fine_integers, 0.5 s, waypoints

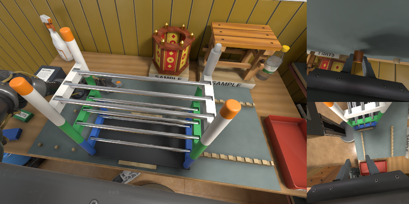R 362 -294 521, -13 13 -98, 99 8 -12, 44. L 703 318 44, 71 -40 -58, 49 87 0, 27. Base. Head 9 54. Camera 122 11 716, 58 9 -81, 15 -99 0
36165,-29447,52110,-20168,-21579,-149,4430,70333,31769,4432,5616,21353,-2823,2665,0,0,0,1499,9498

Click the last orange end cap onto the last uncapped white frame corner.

36141,-29459,52114,-20169,-21581,-150,4430,70340,31756,8895,5604,21356,-2818,0,1,0,0,1493,9497
